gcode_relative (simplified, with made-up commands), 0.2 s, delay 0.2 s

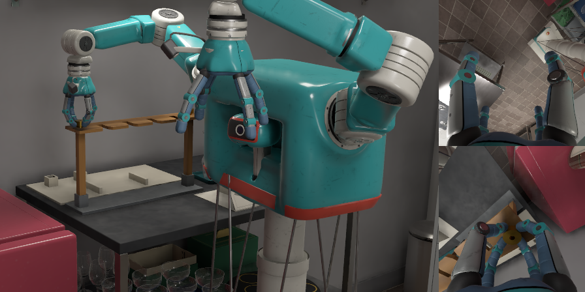R 308 -526 251, -1 1 -100, 23 -97 -1, 25, tips 0 -18 122, 19 0 123, 0 20 122, -19 0 123. L 435 398 436, 0 0 -100, 0 -100 0, 126, tips 0 73 123, 73 0 123, 0 -73 123, -73 0 123. Base. Camera 1018 1315 656, -52 -82 -23, -85 53 3

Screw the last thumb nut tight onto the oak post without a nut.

T1 G91 G1 X-0.1 Y-0.1 Z-0.5 A-0.2 B0.5 C-25.6 S9.6
T1 M100 (thumb) 0.0 -2.6 1.2
T1 M100 (index) 5.0 0.0 2.3
T1 M100 (middle) 0.0 5.9 3.0
T1 M100 (ring) -6.6 0.0 2.9
